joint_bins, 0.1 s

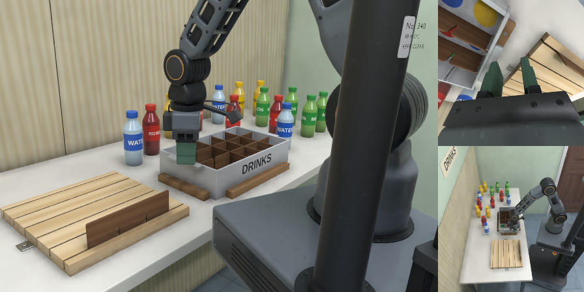R joints -23 21 124 -1 34 -40, 401 144 103, 1 0 -100, -89 45 -1, 32. Torso joints 503. Base. Camera -290 445 388, 83 -45 -33, -47 -88 4

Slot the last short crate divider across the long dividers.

120 127 130 129 127 121 88 128 128 128 128
